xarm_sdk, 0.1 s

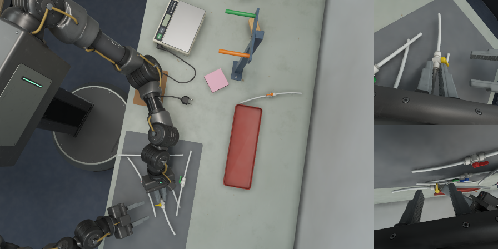R 533 -161 67, 55 55 -62, -72 70 -2, 45. L 570 -93 49, 39 -65 -65, -66 -69 29, 12. Base. Camera 576 93 1175, -4 10 -99, 89 46 1
right.set_servo_cartesian([532.5, -160.5, 67.0, -178.5, 51.4, -133.0])
right.set_gripper_position(349)
left.set_servo_cartesian([569.5, -92.7, 48.7, 156.0, -44.3, -26.7])
left.set_gripper_position(93)
base.move(0.0, 0.0, 0.0)

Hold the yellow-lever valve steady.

left.set_servo_cartesian([569.6, -92.6, 48.9, 156.0, -44.3, -26.7])
left.set_gripper_position(0)
base.move(0.3, 0.0, 0.0)
